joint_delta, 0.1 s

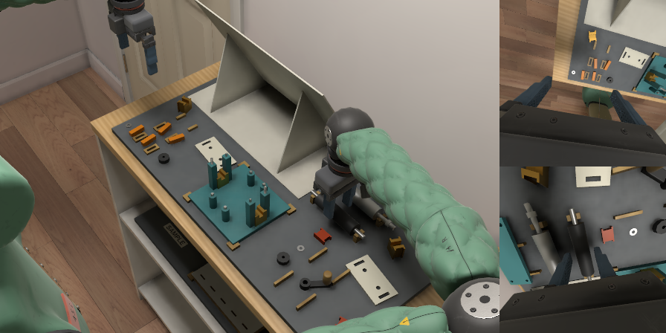R joints 116 32 -116 110 -73 72 -23, 709 -62 60, 0 0 -100, -100 -5 0, 42. L joints 113 79 -87 127 109 -107 54, 532 424 220, 0 0 -100, 5 -100 0, 110. Torso joints 490. Camera 109 -620 1033, 39 56 -73, 82 -57 -1

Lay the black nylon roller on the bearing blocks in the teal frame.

R490499496501489492504500
